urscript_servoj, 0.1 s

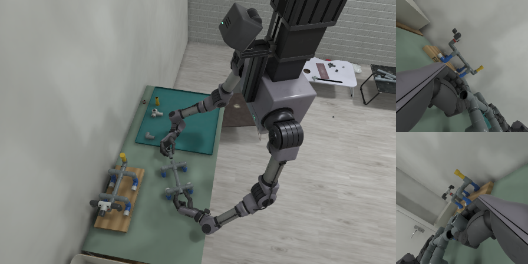R joints 7 11 58 112 -65 -24, 447 -107 105, -7 100 -1, 100 7 -4, 19, tips 14 29 124, 22 63 125, 5 64 125, -12 43 56, -28 41 51. L joints 2 15 60 123 -61 -31, 431 149 103, 7 -100 0, -100 -7 0, 19, tips 14 -28 124, 22 -64 125, 5 -62 125, -12 -43 56, -28 -40 51. Torso joints 586. Base. Camera 501 677 1428, -15 -55 -82, -97 22 3
servoj([0.1294, 0.1855, 1.0052, 1.9470, -1.1343, -0.4275]) # right
rq_move(203) # right
set_thumb([0.014, 0.029, 0.124]) # right
set_index([0.022, 0.063, 0.125]) # right
set_middle([0.005, 0.064, 0.125]) # right
set_ring([-0.012, 0.043, 0.056]) # right
set_little([-0.028, 0.041, 0.051]) # right
servoj([0.0283, 0.2602, 1.0527, 2.1508, -1.0706, -0.5489]) # left
rq_move(204) # left
set_thumb([0.014, -0.028, 0.124]) # left
set_index([0.022, -0.064, 0.125]) # left
set_middle([0.005, -0.062, 0.125]) # left
set_ring([-0.012, -0.043, 0.056]) # left
set_little([-0.028, -0.040, 0.051]) # left
set_torso([0.586])
set_base([0.000, 0.000, 0.0000])

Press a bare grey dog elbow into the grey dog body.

servoj([0.1290, 0.1882, 1.0046, 1.9505, -1.1358, -0.4281]) # right
rq_move(243) # right
set_thumb([0.017, 0.053, 0.116]) # right
set_index([0.021, 0.049, 0.120]) # right
set_middle([0.005, 0.053, 0.120]) # right
servoj([0.0265, 0.2489, 1.0605, 2.1406, -1.0623, -0.5471]) # left
rq_move(244) # left
set_thumb([0.018, -0.051, 0.116]) # left
set_index([0.021, -0.051, 0.120]) # left
set_middle([0.005, -0.049, 0.119]) # left
set_ring([-0.012, -0.042, 0.056]) # left
set_little([-0.027, -0.040, 0.051]) # left
set_base([0.000, 0.000, -0.0001])
